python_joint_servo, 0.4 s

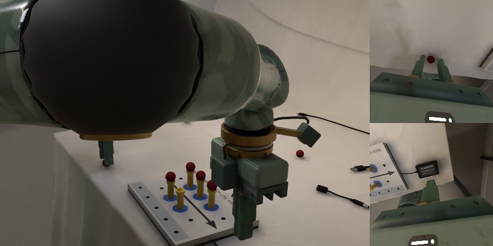R joints 124 53 -119 109 -110 88 -161, 509 -276 846, 1 0 -100, 13 -99 0, 0. L joints 92 54 -99 133 101 -98 119, 385 203 766, 0 1 -100, 14 -99 -1, 32. Torso joints 200. Base. Camera 281 -691 1168, 31 89 -34, 95 -32 0
right.servo_j([2.159, 0.927, -2.069, 1.899, -1.913, 1.533, -2.815])
right.gripper.move(0.000)
left.servo_j([1.611, 0.941, -1.727, 2.323, 1.764, -1.714, 2.083])
left.gripper.move(0.032)
torso.move(0.200)
base.move(0.000, 0.000, 0.000)

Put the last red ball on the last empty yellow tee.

left.servo_j([1.574, 0.937, -1.734, 2.305, 1.712, -1.692, 2.068])
